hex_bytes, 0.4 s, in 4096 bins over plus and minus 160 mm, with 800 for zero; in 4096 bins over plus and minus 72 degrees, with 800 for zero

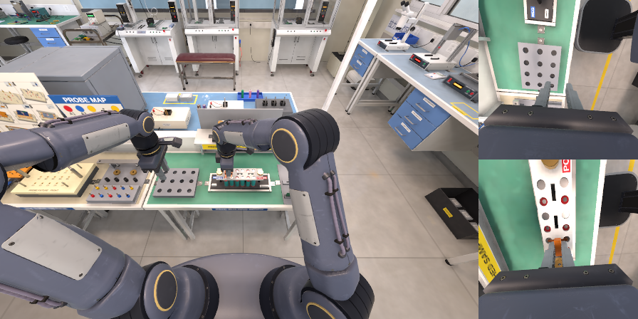R -45 603 437, 0 100 0, 0 0 -100, 12. L -272 511 367, 0 100 0, 0 0 -100, 30. Base. Head 0 50. Camera 698, 0 77 64, 100 0 0

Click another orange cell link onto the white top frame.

80180079F800800800C1C800800800800800800BA8800800800800800
